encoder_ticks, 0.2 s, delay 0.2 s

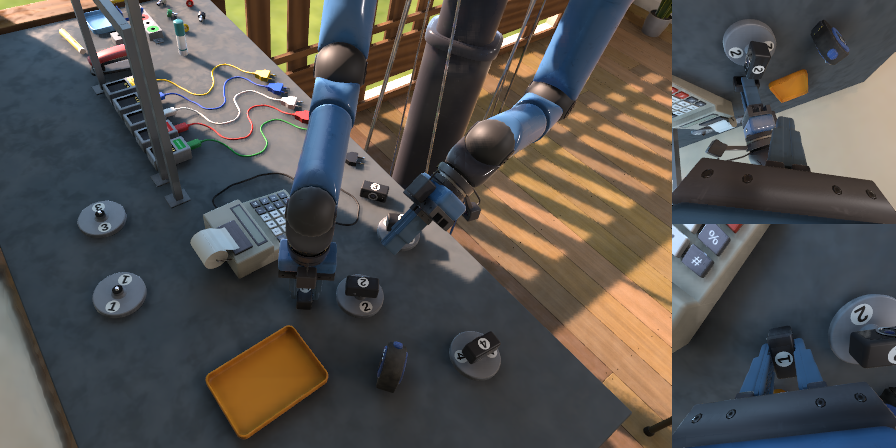R joints -17 28 62 0 -90 -7, 578 -68 893, 0 0 -100, -40 92 0, 29. L joints -16 -10 120 11 -58 -46, 515 54 1038, 71 -38 -59, 68 60 43, 0. Torso joints 793. Base. Camera 1015 114 1678, -60 -19 -78, -41 91 9
1859,2363,2759,2047,1023,1968,29,1869,1940,3417,2179,1386,1525,0,793,0,0,2048

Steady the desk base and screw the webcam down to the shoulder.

1862,2353,2803,2049,1001,1960,0,1873,1955,3414,2203,1368,1482,1,793,0,0,2048
